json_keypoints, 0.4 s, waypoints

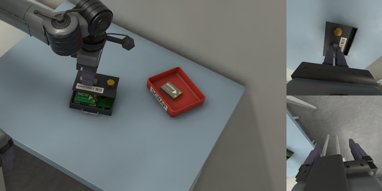R 386 69 148, 0 0 -100, 0 -100 0, 94. L 288 454 59, 0 0 -100, 54 -84 0, 13. Base. Camera 835 -160 975, -34 56 -76, 75 64 13
{"right": {"points": [385.7, 68.8, 267.9, 385.7, 125.7, 147.8, 385.7, 11.7, 147.9]}, "left": {"points": [288.0, 453.5, 179.4, 296.5, 439.9, 59.3, 278.9, 467.6, 59.4]}, "base": [0.0, 0.0, 0.000]}

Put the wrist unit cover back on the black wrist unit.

{"right": {"points": [385.8, 69.3, 268.0, 385.9, 126.2, 148.0, 385.9, 12.2, 148.1]}, "left": {"points": [302.8, 430.3, 172.0, 308.0, 421.5, 52.0, 297.1, 438.3, 52.0]}}
